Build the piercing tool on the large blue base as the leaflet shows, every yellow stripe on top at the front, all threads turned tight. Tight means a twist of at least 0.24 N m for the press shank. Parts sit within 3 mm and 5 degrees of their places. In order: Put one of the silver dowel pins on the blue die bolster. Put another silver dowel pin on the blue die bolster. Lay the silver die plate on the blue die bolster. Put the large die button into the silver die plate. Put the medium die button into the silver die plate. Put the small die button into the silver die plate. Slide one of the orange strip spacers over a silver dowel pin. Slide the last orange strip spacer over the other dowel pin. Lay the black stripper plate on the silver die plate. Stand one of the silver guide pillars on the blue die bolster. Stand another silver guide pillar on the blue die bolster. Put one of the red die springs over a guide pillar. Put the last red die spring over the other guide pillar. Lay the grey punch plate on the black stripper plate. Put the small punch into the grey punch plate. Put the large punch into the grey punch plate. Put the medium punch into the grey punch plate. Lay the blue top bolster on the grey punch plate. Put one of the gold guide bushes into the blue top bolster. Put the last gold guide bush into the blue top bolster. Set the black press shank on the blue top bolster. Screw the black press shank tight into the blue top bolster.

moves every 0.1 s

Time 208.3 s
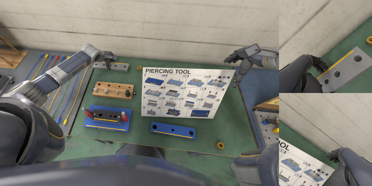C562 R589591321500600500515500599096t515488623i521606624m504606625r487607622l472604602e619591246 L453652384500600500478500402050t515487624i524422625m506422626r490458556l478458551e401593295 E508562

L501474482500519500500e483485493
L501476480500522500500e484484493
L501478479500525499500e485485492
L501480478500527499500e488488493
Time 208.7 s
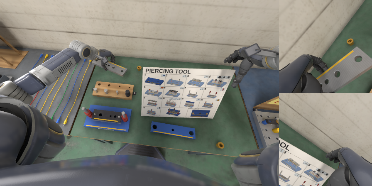C562 R589591321500600500515500599096t515488623i521606624m504606625r487607622l472604602e619591246 L453644376500600500446500416050t515487624i524422625m506422626r490458556l478458551e394587291 E508562

L501482478500527500500e492491495
L501483478500527500500e495494496
L501483478500527499500e497496498
L502484477499528499500e498497500
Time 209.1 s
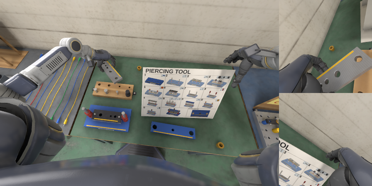C562 R589591321500600500515500599096t515488623i521606624m504606625r487607622l472604602e619591246 L454639367500600500416500445050t515487624i524422625m506422626r490458556l478458551e391585288 E508562

L502486476499528500500e499497502
L502487476500527500500e500496503
L501487476499527500500e501495505
L501488475499527500500e501495506
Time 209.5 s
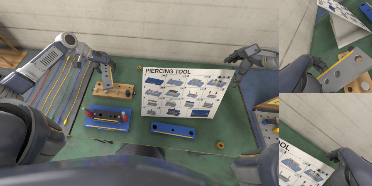C562 R589591321500600500515500599096t515488623i521606624m504606625r487607622l472604602e619591246 L454635357500600500401500484050t515487624i524422625m506422626r490458556l478458551e390584288 E508562

L501489475499527500500e501494507
L502489475499527500500t501467492m500517494r500499500e502493508
L502490475500527500500e503494509
L502491474500528500500e503493510
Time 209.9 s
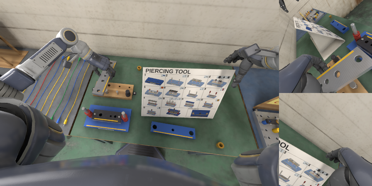C562 R589591321500600500515500599096t515488623i521606624m504606625r487607622l472604602e619591246 L454633346500600501403500525050t514487624i524422625m507422626r490457556l478458551e391582290 E508562

L501490474499528500500e503492510
L501490475499527500500e504492511
L501491475500527501500e503492510
L501491475500527501500e504493510
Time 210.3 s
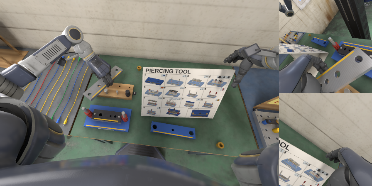C562 R589591321500600500515500599096t515488623i521606624m504606625r487607622l472604602e619591246 L454630336500600501422500563050t514487624i524422625m507422626r490457556l478458551e391579294 E508562

L501490475499527500500e504493510
L501490475499527500500e504492510
L501491475500527500500e504490510
L501491475500527500500e502481511
